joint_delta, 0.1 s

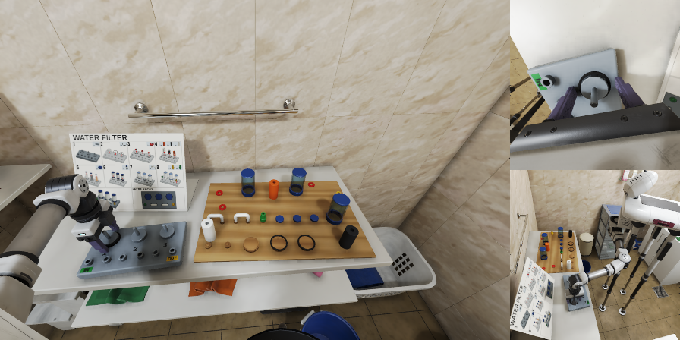R joints -109 89 92 72 91 88 99, 420 595 862, 0 0 -100, 88 47 0, 71. Torso joints 630. Base. Head 20 39. Camera 250 29 1433, 73 27 -63, 34 -94 0

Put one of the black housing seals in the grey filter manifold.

R503499501497500500500501 B500500500
